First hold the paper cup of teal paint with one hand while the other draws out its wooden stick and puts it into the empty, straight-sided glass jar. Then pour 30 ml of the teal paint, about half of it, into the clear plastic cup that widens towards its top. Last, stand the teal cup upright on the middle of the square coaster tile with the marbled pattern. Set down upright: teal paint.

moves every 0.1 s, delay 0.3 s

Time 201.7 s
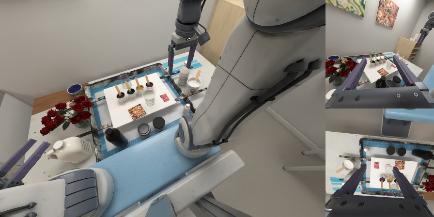C558 R518580352500600500411500455080e528500281 L400589277523507597592467480080e403514223

hold
R497502501499503501500 L498500502499501500500
R493504503499506502497 L495499505498502501500
R488508506498512503500 L490499510496504502500
R483512508497516504500 L486498516494506503500
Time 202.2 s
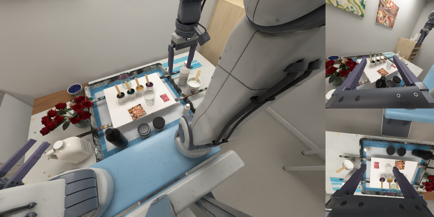C558 R518580352500600500411500455080e528500281 L400589277523507597592467480080e403514223

R479515510495520505500 L483499522492508504500
R477516511495522505496 L481500528491509505500
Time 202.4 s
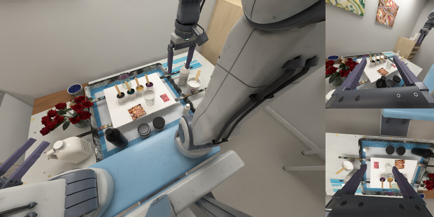C558 R517581353499600499409498459077e528500282 L399589278525509597592467479080e403514224

R477515512495522505500 L481503533492509506500
R477515512496522505500 L482505536492509506500
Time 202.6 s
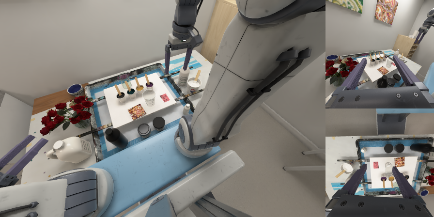C558 R514583354496600497405495469077e528500285 L397589281528513595592468477080e403513227

R477515512496522506500 L484507538493509506500
R477516511495522506496 L487508539493508506500
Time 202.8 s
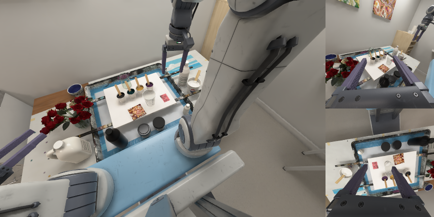C558 R510586356493600495402492482073e527500290 L394589286533519592591469473080e404511232

R477516512495523506500 L489510540494507507500
R476516512495523506500 L492511540495507507500
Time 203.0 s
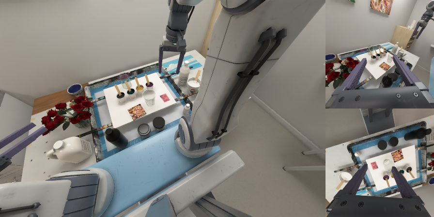C558 R506589358489599493401489495073e526500294 L390590292538524589591471469080e403511237

R476515512496523506500 L494512540495507506500
R476515512496522506495 L496513540496507506500
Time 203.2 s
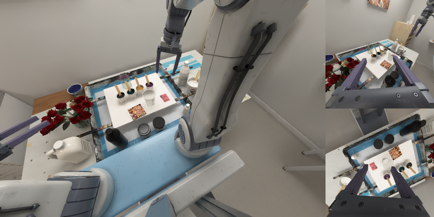C558 R502592360484598492401485509069e525501297 L388592299542529586590473466080e402512242

R477515512496522505500 L498514540496506506500
R477515512495522505500 L500515540497505505500
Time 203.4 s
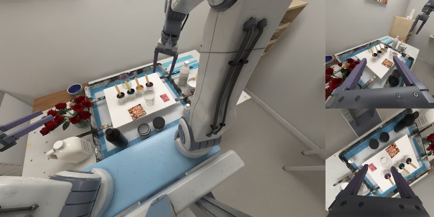C558 R498594362480598492404482523069e524502301 L387594306544534583589476462080e401512246

R477515512495522506500 L503515540497505505500
R477515513495522506496 L504515540498505505500
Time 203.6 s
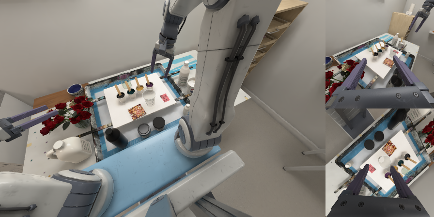C558 R493597365476597492409480536064e523502304 L386596313546538580589478459080e400514251

R477516513496522506500 L506516540498505505500
R477515513496522505500 L508517539498505505500
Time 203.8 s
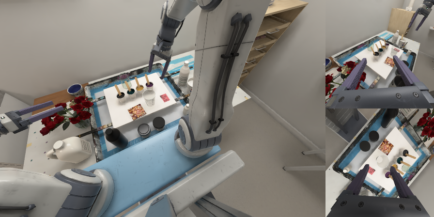C558 R489600367472596493415479548064e522503307 L386599320548541578588480457080e399515255

R477515513496522505500 L510518538498505505500
R477515513495523506496 L512517537498505505500
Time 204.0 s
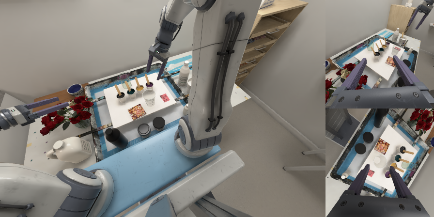C558 R485602369468594494423478560060e521504310 L387601327549543576587482454080e399517260

R477515513495523506500 L513518537499504504500
R477515513495522506500 L514518536499504504500
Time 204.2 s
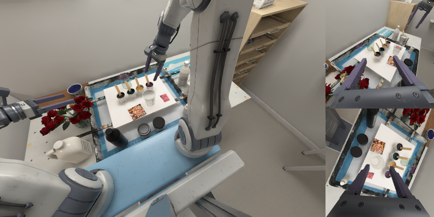C558 R481605371464593496432477570060e520506313 L388604334550546573586484451080e398518264

R477515513496522506500 L515519536499504504500
R477515514496522506496 L517519535499504504500
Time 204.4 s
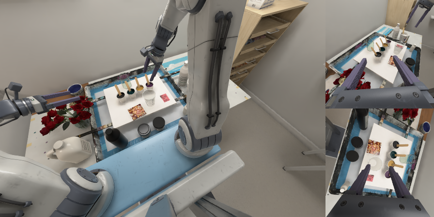C558 R477608373461592498443477579056e519507316 L391607340551548571585485449080e398520269

R478516513495523505500 L519519534500504504500
R478515513495522505500 L520519533500504504500
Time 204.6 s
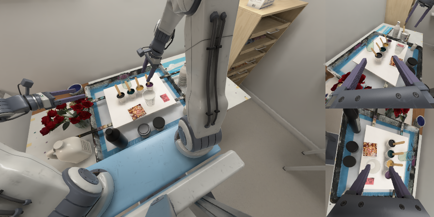C558 R473610376458591501455478587056e517508318 L393611347552549570584487447080e398522274

R478515514495522505500 L521520532500504504500
R478515514496522506496 L522520532500503503500
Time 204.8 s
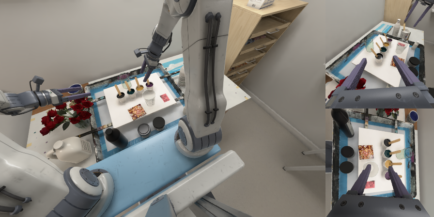C558 R469613378455589505468479592052e516509320 L396614353553551568583488445080e399525278

R478515514496523506500 L523521531500503503500
R478515513496523506500 L524521530500503503500
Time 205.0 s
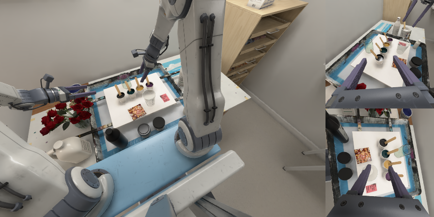C558 R466616380453588508481481596052e514511323 L399617359553552567581490443080e399527283

R478515514495522505500 L525520529500503503500
R478515514495522505496 L526521528500503503500
